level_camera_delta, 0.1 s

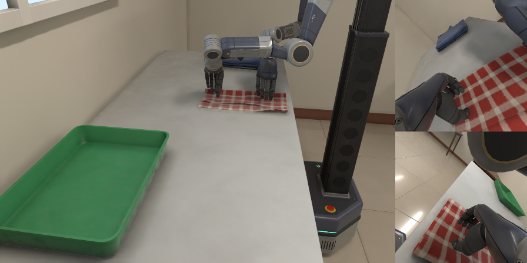R 284 497 1254, 0 100 -3, -19 -3 -98, 37, tips 15 20 124, 21 72 125, 4 73 125, -12 73 121, -28 75 109. L 84 496 1291, 3 100 0, -10 1 -99, 39, tips 15 -19 124, 21 -72 125, 4 -74 125, -13 -74 122, -28 -75 109. Base. Camera 531, 0 47 88, 100 0 0

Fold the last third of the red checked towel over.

R501513502500500500497t500501500i500501500r500500500l500501500 L500512502500500500494t500495499i500503499m500502500r500500500l500501500 B500500500
